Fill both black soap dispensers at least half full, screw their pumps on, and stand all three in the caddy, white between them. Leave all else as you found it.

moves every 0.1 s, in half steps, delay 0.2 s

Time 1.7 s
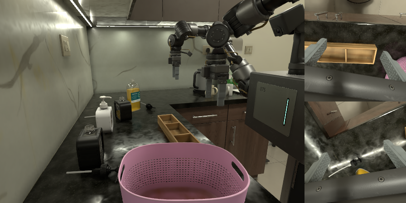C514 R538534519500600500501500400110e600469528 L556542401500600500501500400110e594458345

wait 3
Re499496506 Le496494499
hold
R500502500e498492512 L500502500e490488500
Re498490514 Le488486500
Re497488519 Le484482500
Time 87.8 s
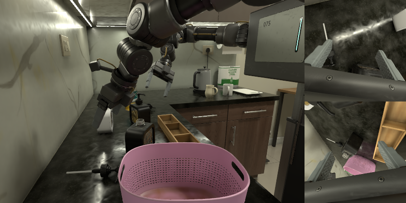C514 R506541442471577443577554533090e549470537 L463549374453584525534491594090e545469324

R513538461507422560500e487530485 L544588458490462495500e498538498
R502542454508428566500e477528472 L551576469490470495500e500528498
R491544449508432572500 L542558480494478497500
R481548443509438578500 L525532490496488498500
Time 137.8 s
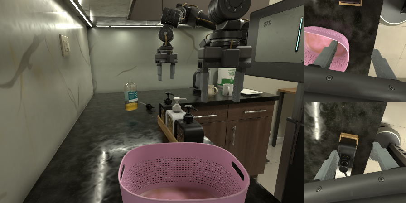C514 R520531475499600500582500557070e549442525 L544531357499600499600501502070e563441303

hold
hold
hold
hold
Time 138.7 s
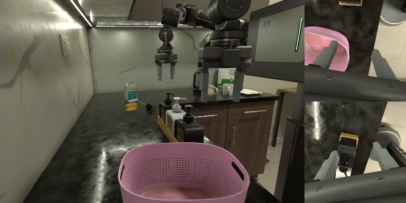C514 R520531474499600500582500557070e549442525 L544531357499600499600501502070e563441303

done
